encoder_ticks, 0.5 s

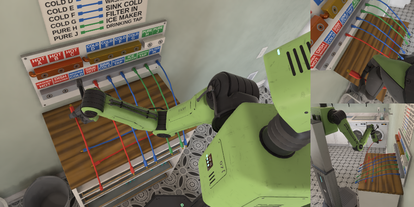R joints 16 16 110 -109 155, 532 -300 1103, 76 4 -65, -55 -49 -67, 0, tips 17 37 107, 19 54 109, 7 45 62, -10 44 56. Torso joints 920. Base. Camera 332 198 1904, -12 -59 -80, -99 2 13
2229,2226,3297,806,3806,0,17,37,107,19,54,109,7,45,62,-10,44,56,920,0,0,2048

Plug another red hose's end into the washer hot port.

2229,2225,3298,805,3806,0,19,51,99,22,41,100,7,45,62,-10,43,56,920,22,0,2047
